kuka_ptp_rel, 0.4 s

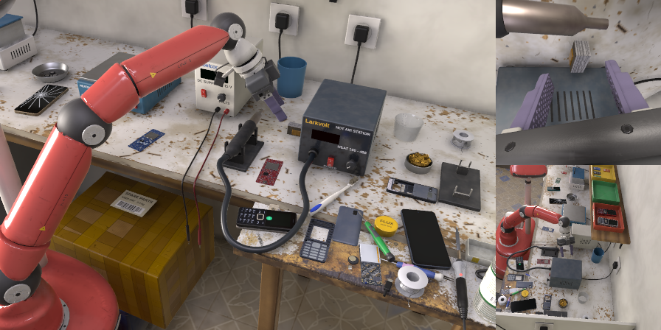R joints -56 29 0 47 -18 75 32, 477 502 72, 51 22 -83, -40 92 0, 57. Torso joints 195. Camera 738 -408 616, -28 75 -60, 93 36 3

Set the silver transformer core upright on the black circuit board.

PTP_REL {A1 -0.70, A2 0.83, A3 -3.64, A4 5.99, A5 1.15, A6 -9.19, A7 -0.04}
